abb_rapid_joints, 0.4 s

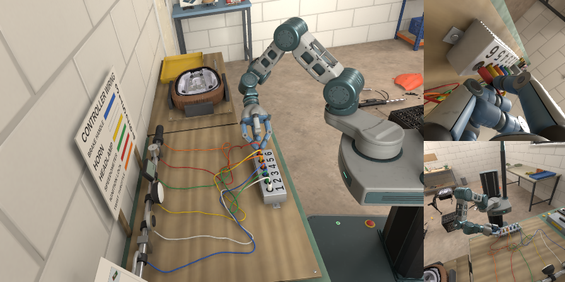R joints 52 -24 42 109 -73 46 -80, 459 -15 88, -15 84 -53, -10 52 85, 0, tips 0 19 132, 10 0 158, 0 -19 97, -10 0 158. Torso joints 541. Base. Camera 439 866 790, 17 -78 -60, -98 -12 -12
MoveAbsJ [52.5,-24.1,42.1,109.3,-72.7,46.0,-80.2], vmax, fine, tool0;
g_MoveTo 0.0;
Set_thumb [0.0,19.0,132.0];
Set_index [10.5,0.0,158.1];
Set_middle [0.0,-19.2,96.6];
Set_ring [-10.0,0.0,158.2];
Set_torso [541.3];
Set_base [0.0,0.0,0.0];

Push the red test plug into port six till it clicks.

MoveAbsJ [52.6,-24.3,43.8,108.9,-71.2,45.5,-82.0], vmax, fine, tool0;
Set_thumb [0.0,25.1,126.4];
Set_index [6.5,0.0,155.0];
Set_middle [0.0,-23.4,96.9];
Set_ring [-6.0,0.0,155.2];
